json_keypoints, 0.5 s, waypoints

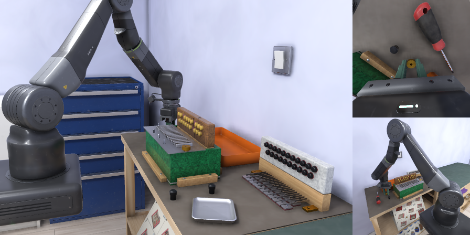R 528 247 27, 0 0 -100, 63 78 -1, 24. Base. Camera 161 -893 387, 32 92 -23, 95 -32 1
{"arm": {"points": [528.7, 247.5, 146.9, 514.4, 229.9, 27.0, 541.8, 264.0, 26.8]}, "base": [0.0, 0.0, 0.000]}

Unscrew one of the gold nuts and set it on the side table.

{"arm": {"points": [528.5, 246.4, 133.8, 510.9, 224.3, 13.8, 546.4, 268.5, 13.8]}}
